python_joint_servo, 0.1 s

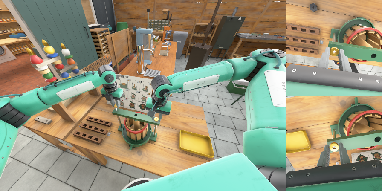R joints 108 45 -107 132 -83 79 115, 412 -160 261, -1 0 -100, 50 87 0, 23. L joints 84 25 -81 100 86 -98 45, 559 49 262, 0 0 -100, -51 -86 0, 23. Torso joints 677. Base. Camera 137 -20 694, 72 -17 -67, -23 -97 0
right.servo_j([1.877, 0.787, -1.861, 2.306, -1.455, 1.377, 2.000])
right.gripper.move(0.023)
left.servo_j([1.473, 0.431, -1.409, 1.753, 1.500, -1.702, 0.779])
left.gripper.move(0.023)
torso.move(0.677)
base.move(0.000, 0.000, 0.000)

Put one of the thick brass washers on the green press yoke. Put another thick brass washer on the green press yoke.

right.servo_j([1.873, 0.798, -1.865, 2.295, -1.460, 1.379, 1.978])
right.gripper.move(0.013)
left.servo_j([1.465, 0.448, -1.410, 1.788, 1.496, -1.699, 0.797])
left.gripper.move(0.013)
